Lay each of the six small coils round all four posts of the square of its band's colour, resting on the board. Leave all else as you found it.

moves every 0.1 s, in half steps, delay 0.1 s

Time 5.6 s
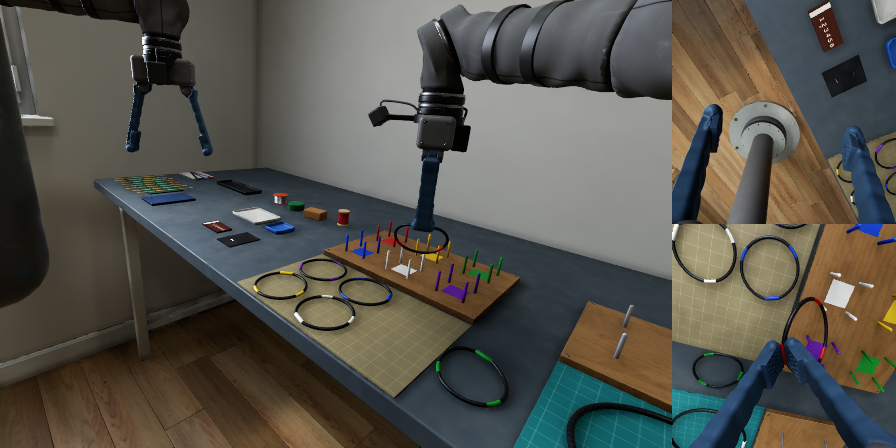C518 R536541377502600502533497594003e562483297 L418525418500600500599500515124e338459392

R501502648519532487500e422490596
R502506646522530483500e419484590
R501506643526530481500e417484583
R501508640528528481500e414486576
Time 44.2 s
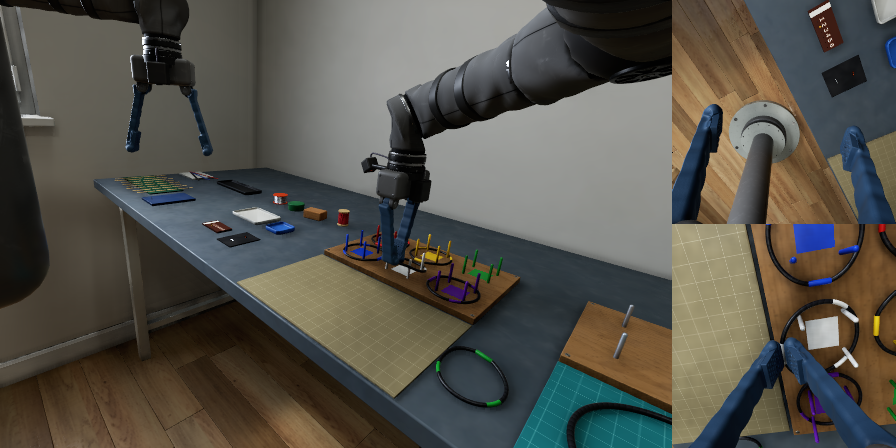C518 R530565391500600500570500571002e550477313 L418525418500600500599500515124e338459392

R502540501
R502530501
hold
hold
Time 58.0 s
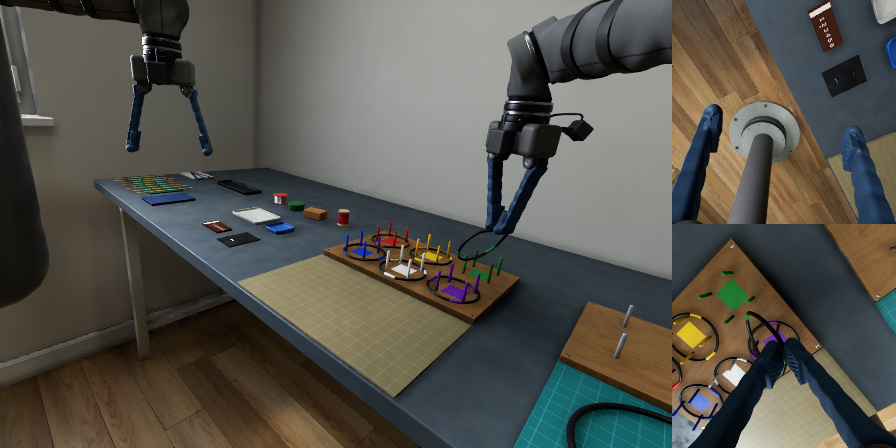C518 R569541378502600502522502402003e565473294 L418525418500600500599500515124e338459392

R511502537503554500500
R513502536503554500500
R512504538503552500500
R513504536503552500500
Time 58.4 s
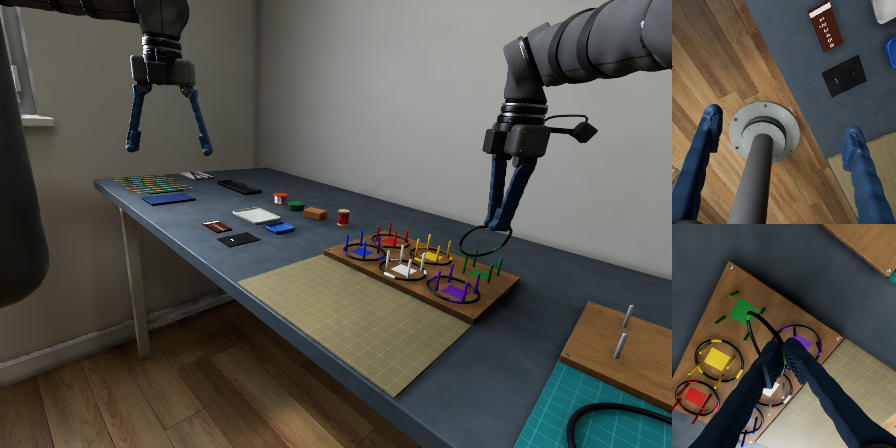C518 R571542384502600503493503400003e562475299 L418525418500600500599500515124e338459392

R512504538503554500500
R511502537503554500500
R512504538503554500500
R513504536503552500500
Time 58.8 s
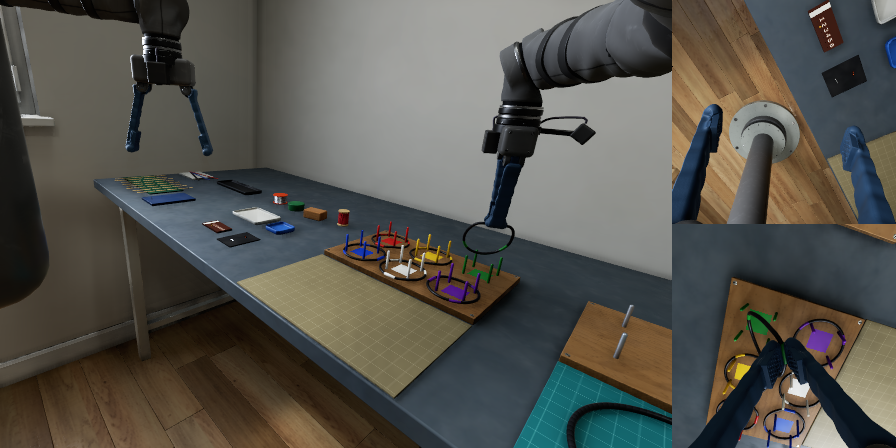C518 R573542390503600503466504406003e557476306 L418525418500600500599500515124e338459392

R512504535503550500500
R510502534503548500500
R509502529503542500500
R508502523503534500500
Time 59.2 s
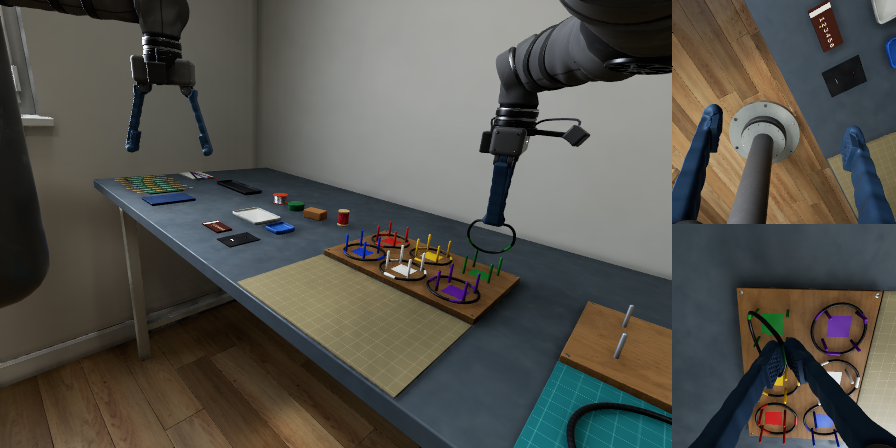C518 R575543395503600503442505419003e551476312 L418525418500600500599500515124e338459392

R507500515
hold
R502500504500504500500
hold
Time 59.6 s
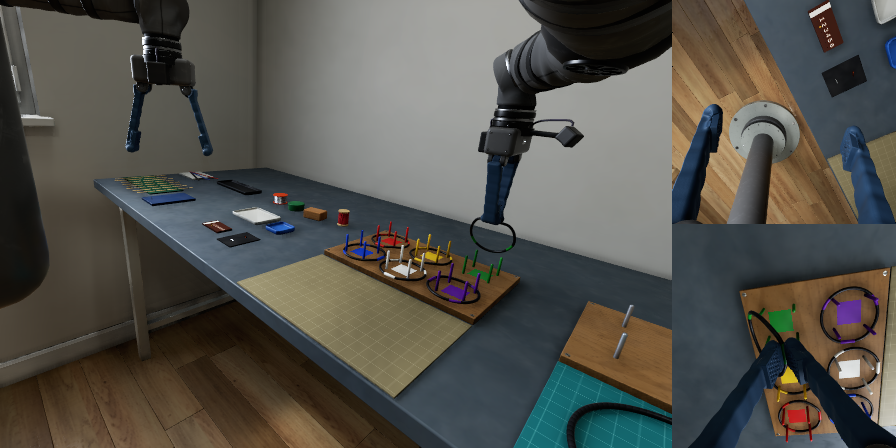C518 R576543398504600504431505428003e547476316 L418525418500600500599500515124e338459392

hold
hold
hold
R503518502
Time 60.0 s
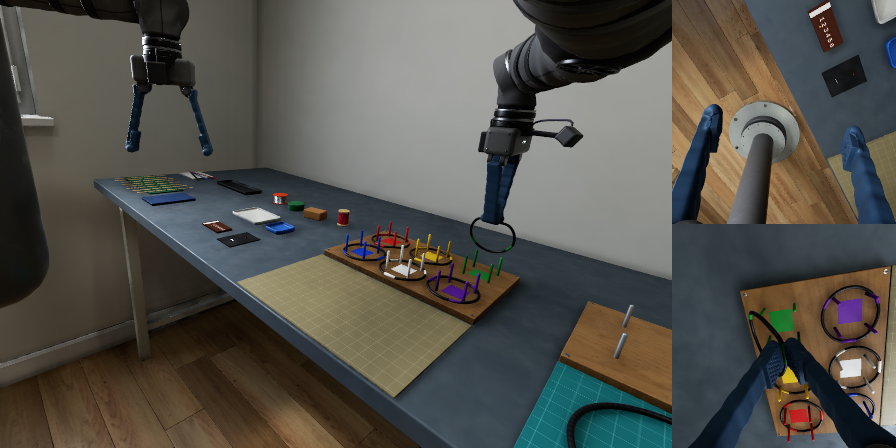C518 R576543398504600504430505429003e546476317 L418525418500600500599500515124e338459392

R507538505
R502556501
R493560495
R483556486
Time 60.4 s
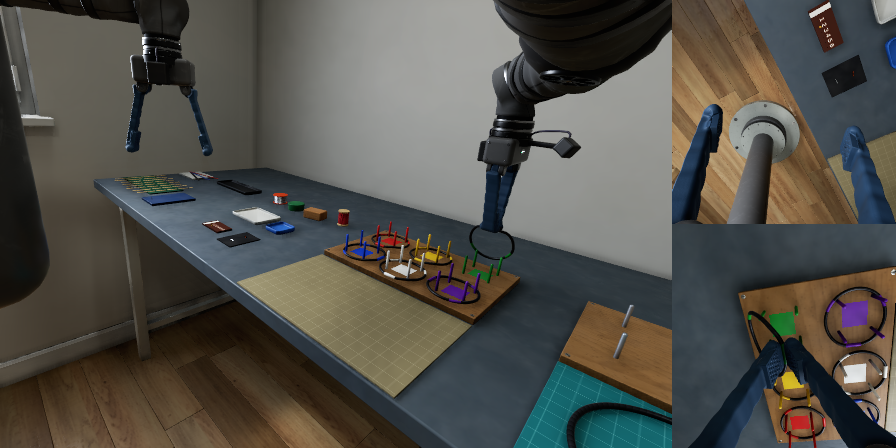C518 R576548399504600503430505429003e545478318 L418525418500600500599500515124e338459392

R479550478
R475542473
R472538470
R472534473
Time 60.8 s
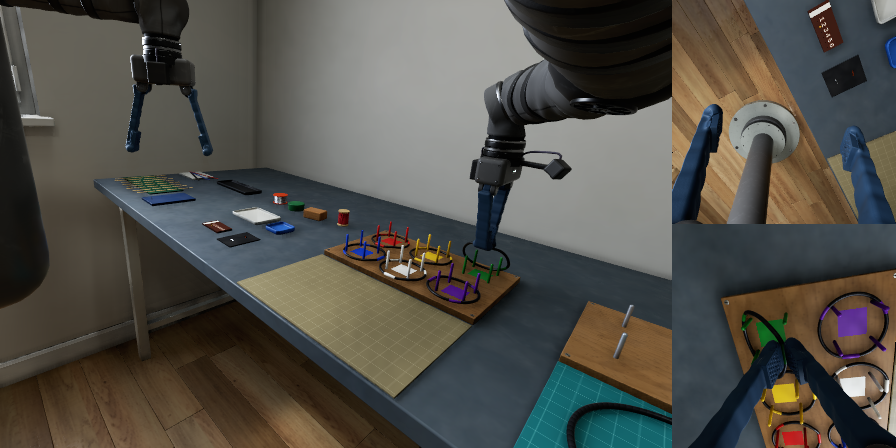C518 R573556396504600504430506429002e549483313 L418525418500600500599500515124e338459392

R476534475
R483536483
R488540489
R495542494
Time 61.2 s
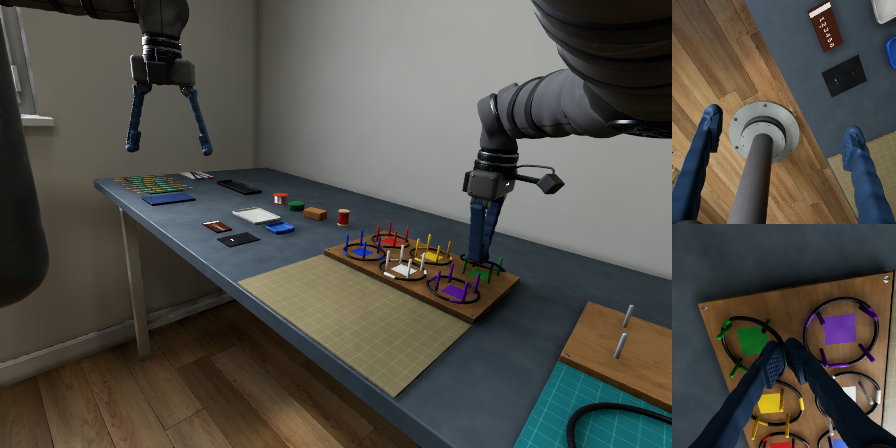C518 R570561392504600504430506429002e553487308 L418525418500600500599500515124e338459392

R498542499
R500542500
R502540501
R502528501
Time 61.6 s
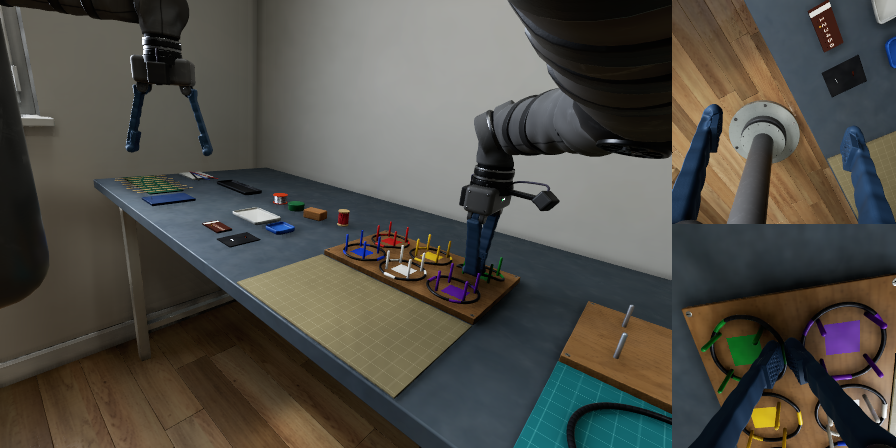C518 R569568392504600504430505429002e552490308 L418525418500600500599500515124e338459392

R502518501
hold
hold
hold
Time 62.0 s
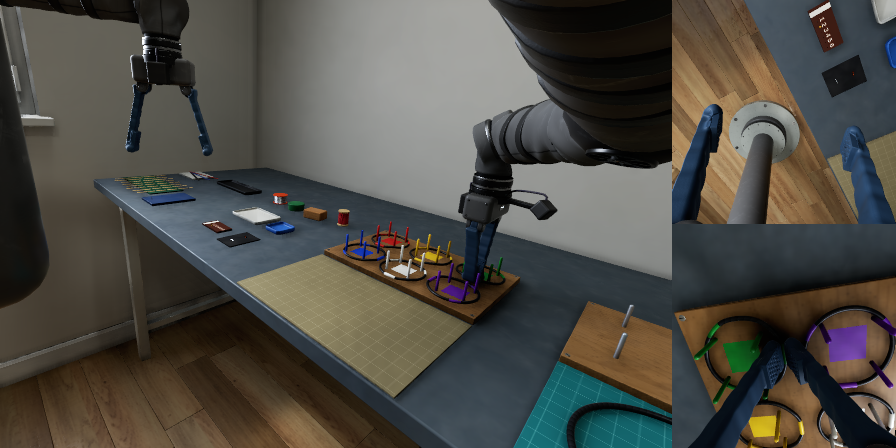C518 R570571392504600504430505429002e551492309 L418525418500600500599500515124e338459392

hold
R500500500500500500510
R500500500500500500508
hold
hold
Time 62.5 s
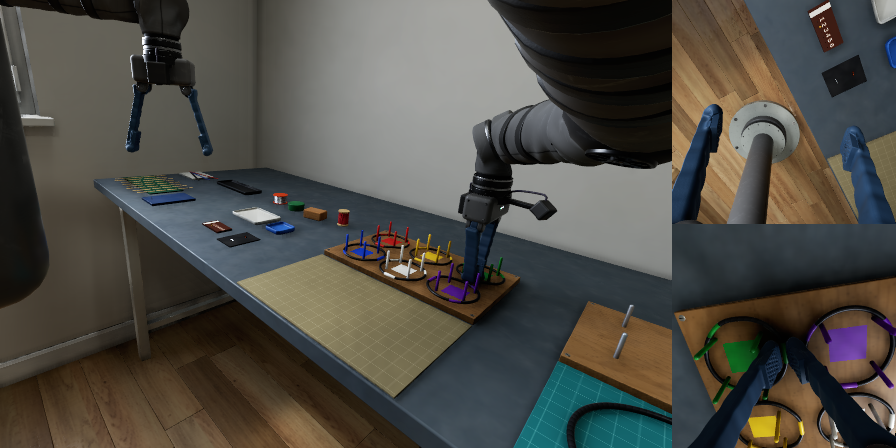C518 R570571392504600504430505429015e551492309 L418525418500600500599500515124e338459392

hold
hold
R500488500
R500466500
R498438496500500500516
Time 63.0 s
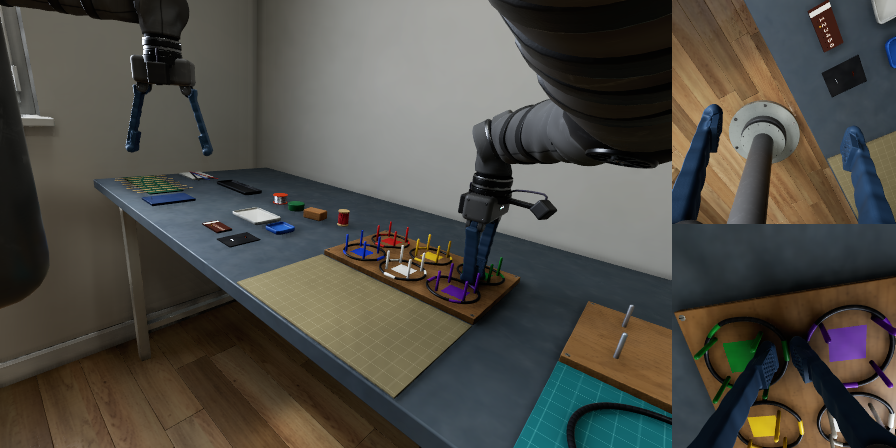C518 R570570392504600504430505429014e551492309 L418525418500600500599500515124e338459392

R496416492
R486404478499500502540
R474400457499500502540
R464402440498500503527
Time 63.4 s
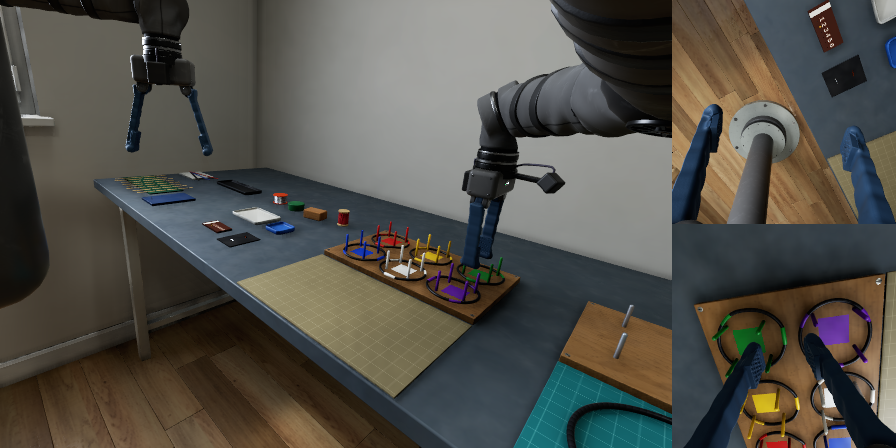C518 R569558390504600504430506429057e555486306 L418525418500600500599500515124e338459392

R461410431
R463422435
R468438445
R477456459
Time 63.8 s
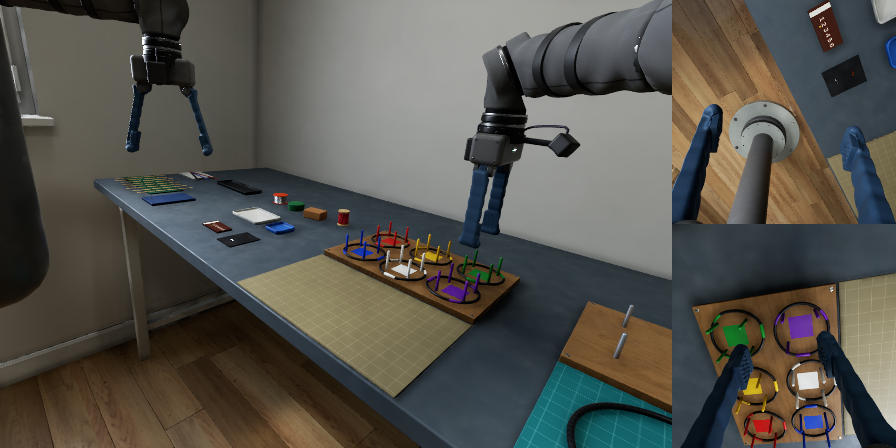C518 R563544381503600504430505429070e563479296 L418525418500600500599500515124e338459392

R486474475
hold
hold
hold
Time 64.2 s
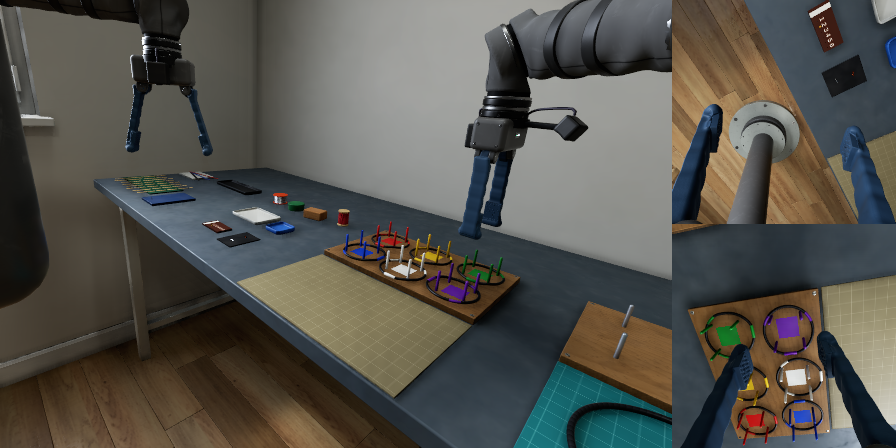C518 R561540377503600503430504429070e566477291 L418525418500600500599500515124e338459392

hold
hold
hold
hold
